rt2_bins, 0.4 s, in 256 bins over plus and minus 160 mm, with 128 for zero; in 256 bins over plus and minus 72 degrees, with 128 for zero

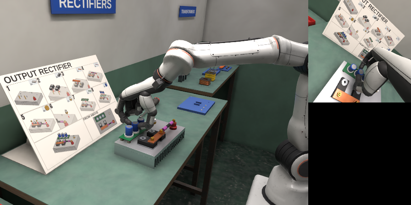R 576 270 74, 0 -1 -100, 100 2 0, 13, tips 24 42 155, 25 89 157, 9 64 89, -14 60 80, -31 59 72. Base. Camera 155 950 476, 43 -83 -36, -88 -48 6

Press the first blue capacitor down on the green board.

0 128 128 128 128 128 128 218 128 125 128 127 133 127 127 125 138 128 126 135 128 127 132 128 128 128
